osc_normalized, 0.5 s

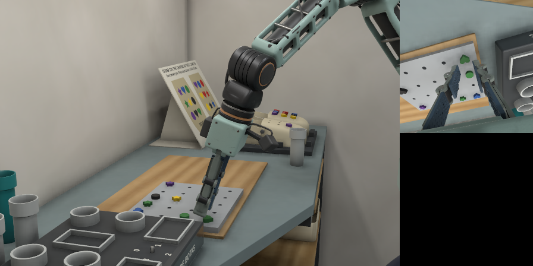R 503 357 60, 32 0 -95, 1 100 0, 30. Base. Camera 258 1241 401, 27 -94 -21, -96 -28 0

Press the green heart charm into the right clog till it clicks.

[-0.004, 0.001, -0.091, 0.000, 0.000, 0.000, 0.56, 0.000, 0.000, 0.000]
